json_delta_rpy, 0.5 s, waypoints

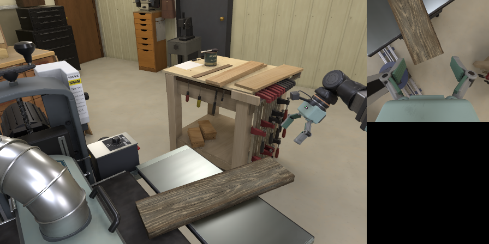R 565 -82 1005, 30 49 -82, 85 -52 0, 96. Base. Camera 133 688 1497, 72 -51 -47, -59 -81 -2

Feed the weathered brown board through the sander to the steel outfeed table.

{"arm": {"position": {"x": 1.0, "y": -0.9, "z": 1.6}, "rotation": {"roll": 0.0, "pitch": -0.1, "yaw": -0.6}}, "base": {"forward": 0.0, "left": 0.3, "turn_left": 0.0}}
